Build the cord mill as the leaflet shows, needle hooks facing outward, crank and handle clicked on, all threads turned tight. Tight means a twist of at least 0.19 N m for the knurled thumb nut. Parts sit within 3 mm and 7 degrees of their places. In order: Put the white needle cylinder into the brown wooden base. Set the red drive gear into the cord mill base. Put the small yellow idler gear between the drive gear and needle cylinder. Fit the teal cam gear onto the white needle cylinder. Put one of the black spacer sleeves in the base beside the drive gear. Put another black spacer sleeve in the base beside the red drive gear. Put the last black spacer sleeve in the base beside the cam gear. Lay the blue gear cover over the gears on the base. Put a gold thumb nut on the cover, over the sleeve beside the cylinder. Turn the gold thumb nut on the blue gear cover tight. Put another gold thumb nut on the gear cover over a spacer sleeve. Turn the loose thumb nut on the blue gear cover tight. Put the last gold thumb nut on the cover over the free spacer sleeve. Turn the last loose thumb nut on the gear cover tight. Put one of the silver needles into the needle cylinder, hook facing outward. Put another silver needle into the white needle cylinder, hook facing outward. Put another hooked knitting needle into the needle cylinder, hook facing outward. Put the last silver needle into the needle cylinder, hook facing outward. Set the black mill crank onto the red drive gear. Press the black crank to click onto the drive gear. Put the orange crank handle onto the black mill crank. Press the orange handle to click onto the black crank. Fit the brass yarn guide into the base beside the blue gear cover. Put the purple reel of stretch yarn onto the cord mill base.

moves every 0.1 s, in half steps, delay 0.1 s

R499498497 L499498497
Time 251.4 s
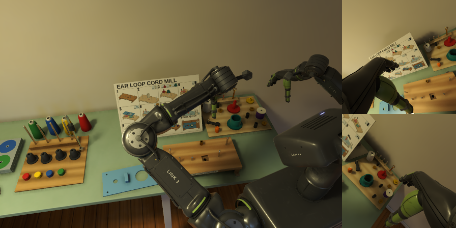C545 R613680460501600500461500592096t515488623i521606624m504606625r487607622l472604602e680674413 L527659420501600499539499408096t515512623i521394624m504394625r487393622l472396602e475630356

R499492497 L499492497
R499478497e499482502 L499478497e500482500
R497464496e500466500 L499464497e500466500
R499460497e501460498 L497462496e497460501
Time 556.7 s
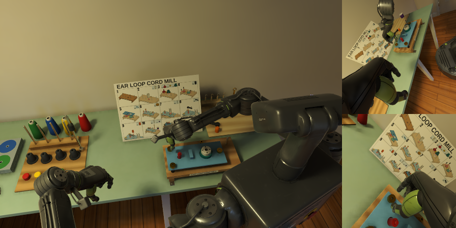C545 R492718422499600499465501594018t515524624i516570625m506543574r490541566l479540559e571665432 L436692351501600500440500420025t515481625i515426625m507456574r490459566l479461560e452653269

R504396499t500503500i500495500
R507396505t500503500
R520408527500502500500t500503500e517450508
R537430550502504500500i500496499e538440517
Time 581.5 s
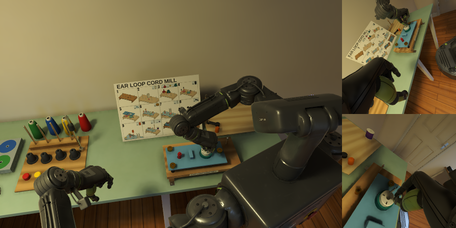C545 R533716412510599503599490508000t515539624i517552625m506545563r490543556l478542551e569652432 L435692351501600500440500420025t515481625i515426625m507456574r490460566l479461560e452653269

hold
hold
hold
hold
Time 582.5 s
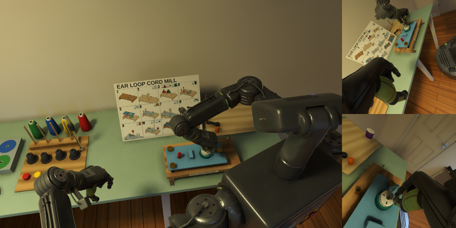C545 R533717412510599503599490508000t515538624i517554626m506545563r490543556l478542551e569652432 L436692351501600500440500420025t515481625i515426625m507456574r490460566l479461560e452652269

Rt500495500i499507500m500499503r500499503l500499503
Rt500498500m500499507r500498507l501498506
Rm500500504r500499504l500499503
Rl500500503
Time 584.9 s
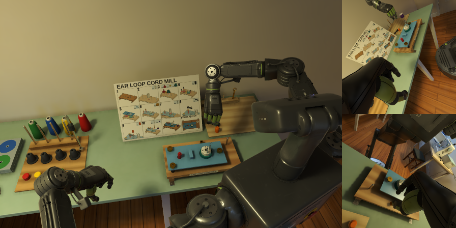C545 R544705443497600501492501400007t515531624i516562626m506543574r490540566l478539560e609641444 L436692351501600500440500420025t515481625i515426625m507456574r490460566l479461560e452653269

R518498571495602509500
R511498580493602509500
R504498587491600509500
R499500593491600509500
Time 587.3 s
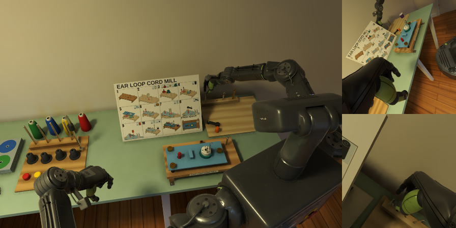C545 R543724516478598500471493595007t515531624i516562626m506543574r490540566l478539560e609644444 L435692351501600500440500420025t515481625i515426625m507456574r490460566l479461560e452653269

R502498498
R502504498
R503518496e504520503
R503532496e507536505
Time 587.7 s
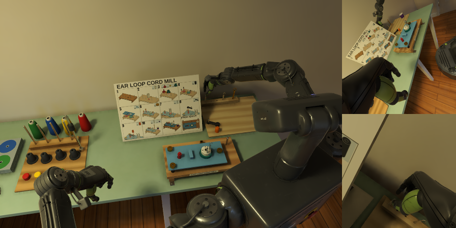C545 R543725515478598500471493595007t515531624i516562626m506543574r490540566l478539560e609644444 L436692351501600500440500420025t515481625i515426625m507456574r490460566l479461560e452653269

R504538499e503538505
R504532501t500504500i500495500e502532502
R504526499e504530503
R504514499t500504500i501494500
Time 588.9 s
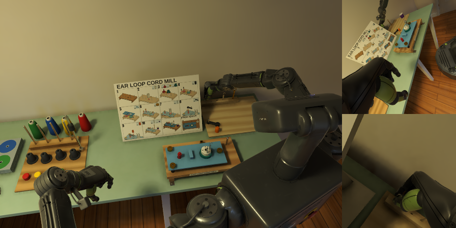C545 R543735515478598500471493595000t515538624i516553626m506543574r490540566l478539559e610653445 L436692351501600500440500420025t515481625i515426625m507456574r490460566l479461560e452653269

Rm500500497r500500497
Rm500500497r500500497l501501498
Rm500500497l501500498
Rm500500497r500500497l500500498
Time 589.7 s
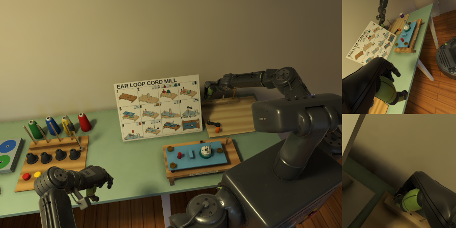C545 R543734515478598500471493595000t515538624i517551626m506543566r490540559l479540554e610653445 L435692351501600500440500420025t515481625i515426625m507456574r490460566l479461560e452653269

R502472498
R502464500m500501498r499501499l500501498e518496499
R502456498
R504448499
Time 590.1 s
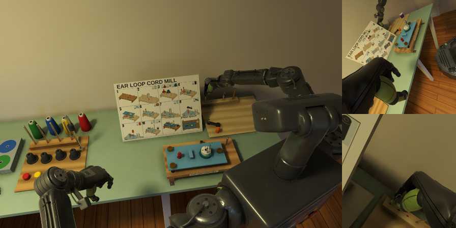C545 R543727515478598501471493595000t514538624i517551625m506544564r490541557l478541551e613652445 L435692351501600500440500420025t515481625i515426625m507456574r490460566l479461560e452653269

R502430498i502489496m500501499r500502499
R502412498
R502398500
R502396498e511456491
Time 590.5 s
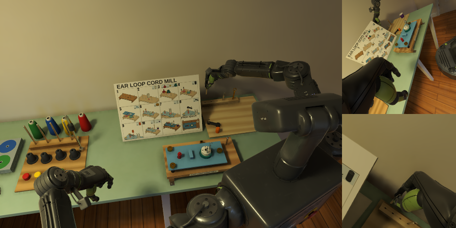C545 R543711515478598501471493595000t514538624i517551626m506545562r490543556l478542551e618646445 L436692351501600500440500420025t515481625i515426625m507456574r490460566l479461560e452653269

R501394492500494500500e512452490
R502398484502488498500t503512496e516456488
R497416461505470495500
R491444432509444491500
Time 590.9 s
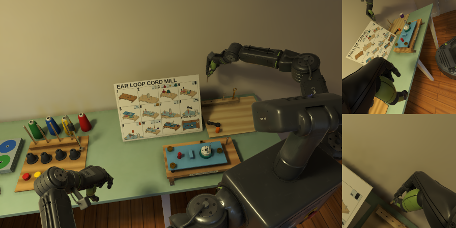C545 R542690513479598501464492593000t514539624i517551626m506545562r490543556l478542551e621636443 L435692351501600500440500420025t515481625i515426625m507456574r490460566l479461560e452653269

R488468410512426490500
R490488400510418487500
R488498397508414487500e524518499
R486500397506412489500e508516503
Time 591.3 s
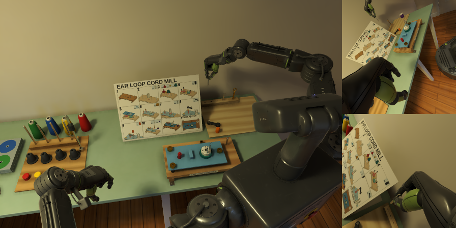C545 R540684493488599499420491560000t514539624i517551626m506545562r490543556l478542551e630636441 L436692351501600500440500420025t515481625i515426625m507456574r490460566l479461560e452653269

R484502397504412488500
R484502395501412490500
R484502395497414490500
R484500395495414489500e454510510
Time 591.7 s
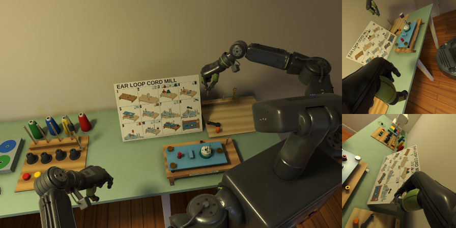C545 R537684471497600497400497499000t514539624i517551626m506545562r490543556l478542551e630640442 L436692351501600500440500420025t515481625i515426625m507456574r490460566l479461560e452653269

R484502395493412489500e442506508
R484502395493412491500e430506508
R484502395489414490500e423510505
R486500395487414490500t504512496i502489496e413510502
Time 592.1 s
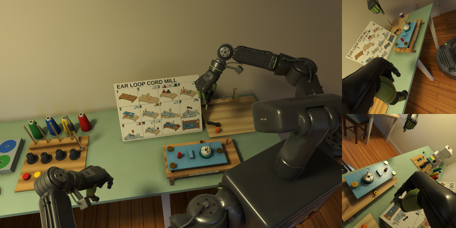C545 R533684449507600495421503439000t514539624i517551626m506545562r490543556l478542551e619642444 L435692351501600500440500420025t515481625i515426625m507456574r490460566l479461560e452653269

R486502395485414490500e410512495
R486502395485416492500e402512490
R487516403483422494500e409518485
R490540416483432494500
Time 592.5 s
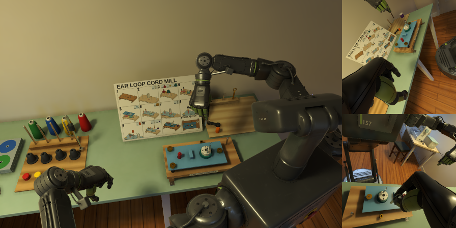C545 R530684426518598493473498404000t515539624i517551626m506545562r490543556l478542551e600644443 L435692351501600500440500420025t515481625i515426625m507456574r490460566l479461560e452653269

R494566439489450494500
R498580469494476497500
R501576492498492500500
R504558499e494528499
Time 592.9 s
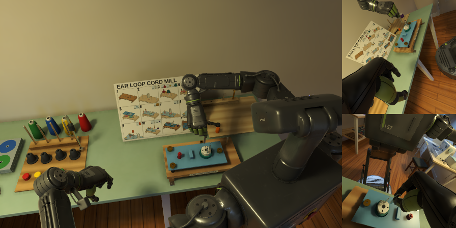C545 R529699416524597492503491400000t515539624i517551626m506545562r490543556l478542551e587653441 L435692351501600500440500420025t515481625i515426625m507456574r490460566l479461560e452653269

R502536498e498512500
hold
hold
hold
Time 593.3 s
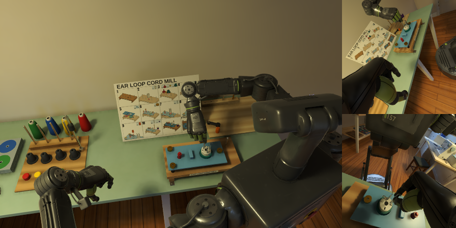C545 R529706416523597492503491400000t515539624i517551626m506545562r490543556l478542551e587657441 L436692351501600500439500420025t515481625i515426625m507456574r490460566l479461560e452653269

R504498501
R502502500502504500500
R496508499505510497500
R494508499506510497500
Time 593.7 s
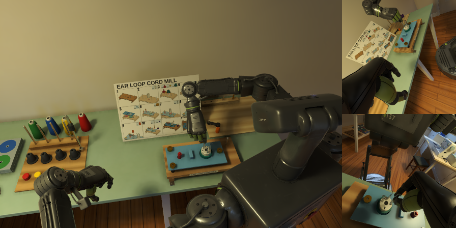C545 R529706416523597492501492400000t515539624i517551626m506545562r490543556l478542551e587657441 L436692351501600500440500420025t515481625i515426625m507456574r490460566l479461560e452653269

R498504498
hold
R504498501500500500500
hold
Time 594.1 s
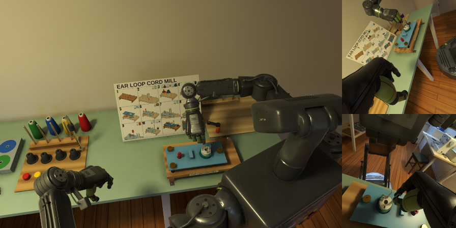C545 R528707416524597494497494400000t515539624i517551626m506545562r490543556l478542551e587657441 L435692351501600500440500420025t515481625i515426625m507456574r490460566l479461560e452653269

R502498498
hold
hold
R502498498
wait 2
R503500496
R503502496
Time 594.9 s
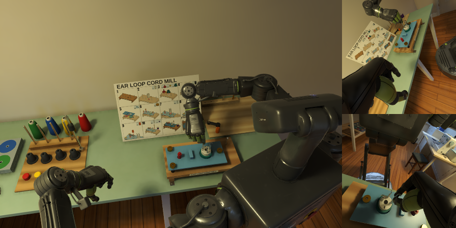C545 R528707416525597494497494400000t515539624i517551626m506545562r490543556l478542551e587657441 L436692351501600500440500420025t515481625i515426625m507456574r490460566l479461560e452653269

R502504498
R502504498
R503504496
R503502496
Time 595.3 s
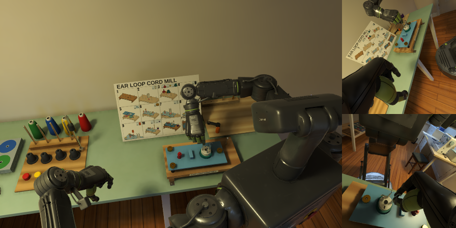C545 R528708415525597494497494400000t515539624i517551626m506545562r490543556l478542551e586657441 L436692351501600500440500420025t515481625i515426625m507456574r490460566l479461560e452653269

R502502498
R502502500
R502502500t504512496i501490496
R502502500
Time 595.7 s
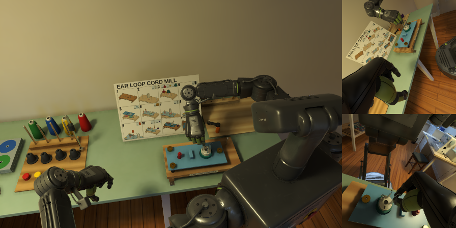C545 R528709415525597494497494400000t515539624i517551626m506545562r490543556l478542551e586658441 L436692351501600500440500420025t515481625i515426625m507456574r490460566l479461560e452653269

hold
hold
hold
hold
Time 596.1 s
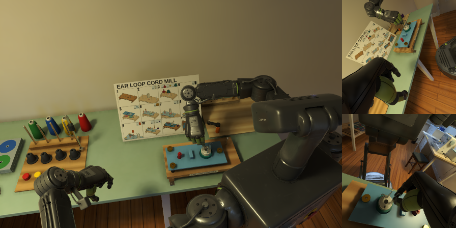C545 R528710415525597494497494400000t516539624i517552626m506545562r490543556l478542551e586658440 L436692351501600500440500420025t515481625i515426625m507456574r490460566l479461560e452653269

hold
R504498501
hold
hold
hold
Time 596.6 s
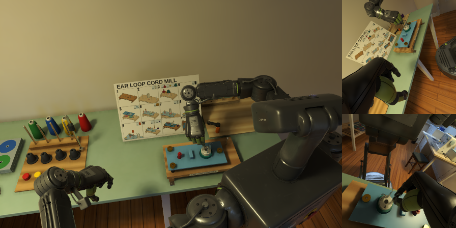C545 R528710415525597494497494400000t516539624i517552626m506545562r490543556l478542551e586658441 L436692351501600500440500420025t515481625i515426625m507456574r490460566l479461560e452653269

R502510498
R504524501500498498500
R504530501
R502528500
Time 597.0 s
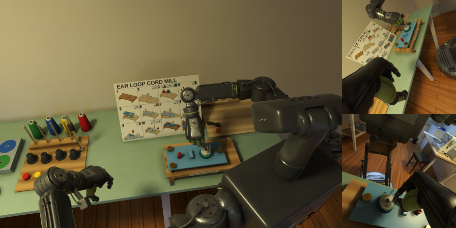C545 R528713415526596494498494400000t516539624i517552626m506545562r490543556l478542551e586660440 L436692351501600500440500420025t515481625i515426625m507456574r490460566l479461560e452653269

R502516500500500502500
hold
R504500499t502511496
hold
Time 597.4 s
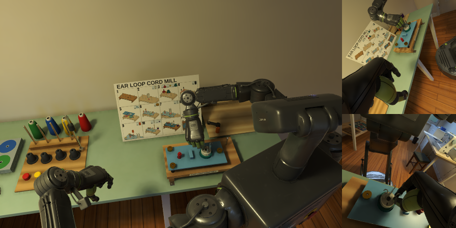C545 R528716415525597494498494400000t516539624i517552626m506545562r490543556l478542551e586662440 L436692351501600500440500420025t515481625i515426625m507456574r490460566l479461560e452653269

hold
hold
hold
hold
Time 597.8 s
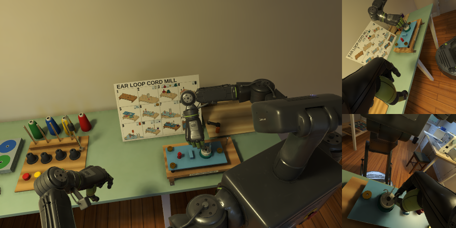C545 R528716415525597494498494400000t516539624i517552626m506545562r490543556l478542551e586662440 L436692351501600500440500420025t515481625i515426625m507456574r490460566l479461560e452653269

hold
hold
hold
hold
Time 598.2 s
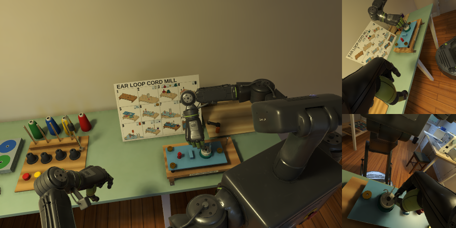C545 R528716415525597494498494400000t516539624i517552626m506545562r490543556l478542551e586662440 L436692351501600500440500420025t515481625i515426625m507456574r490460566l479461560e452653269

hold
Rt501510497i502490497
Rt501504499i501495499
Rt500499500i500501500
Rt500497500i499503500
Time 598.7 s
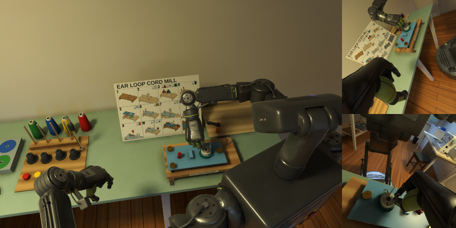C545 R528716415525597494498494400000t516539624i517552626m506545562r490543556l478542551e586662440 L436692351501600500440500420025t515481625i515426625m507456574r490460566l479461560e452653269

Rt500496500i499505500
Rt500494500i498514501m500499504r500499502l500499501
Rt500493500i498516500m500499506r500498506l501498505
Rt499497500i499508498r500498504l500498504
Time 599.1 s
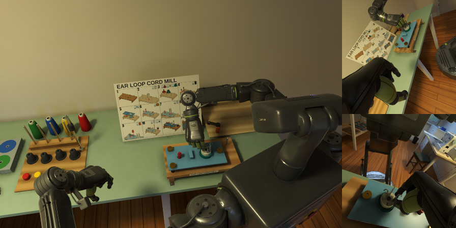C545 R528717415525597494498494400004t516533624i516558627m506545564r490543557l478541551e586662440 L435692351501600500440500420025t515481625i515426625m507456574r490460566l479461560e452653269

Rt500501500i500501499r500497504l500500505
Ri500497500m500498504r500498504l500499504
Rt500502500m500499504l501499504
Rm500499504
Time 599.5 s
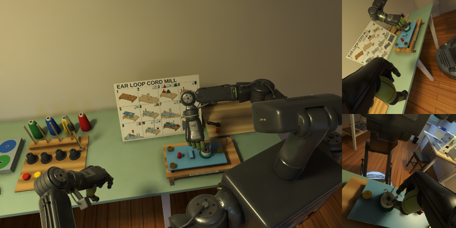C545 R528717415525597494498494400006t516532624i515562626m507543570r490539563l478539557e586662440 L436692351501600500439500420025t515481625i515426625m507456574r490460566l479461560e452653269

Rr500500502
Rm500500502l500500501
Rr500501501
Rm500501502r500501501
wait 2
R502486500e498486500
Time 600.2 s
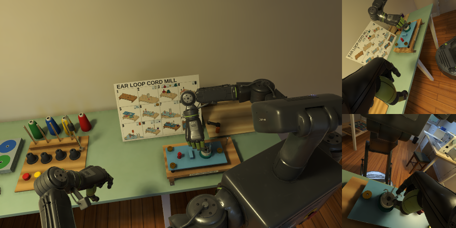C545 R528717415525597494498494400005t515532624i515561626m507543574r490540566l478539560e586662440 L436692351501600500440500420025t515481625i515426625m507456574r490460566l479461560e452653269

R502470500
R502460498
R504456499
R509460511502510500500
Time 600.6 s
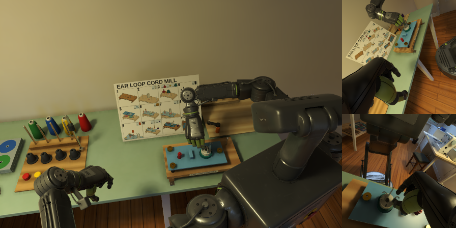C545 R528712415525597494498494400005t515532624i515561626m507544575r490540566l478539560e586659440 L435692351501600500440500420025t515481625i515426625m507456574r490460566l479461560e452653269

R516468531508524501500t500499500i500501500
R526484558514544502500e562478519
R535500582518562502500e586478520
R541510595518572504500e603486516
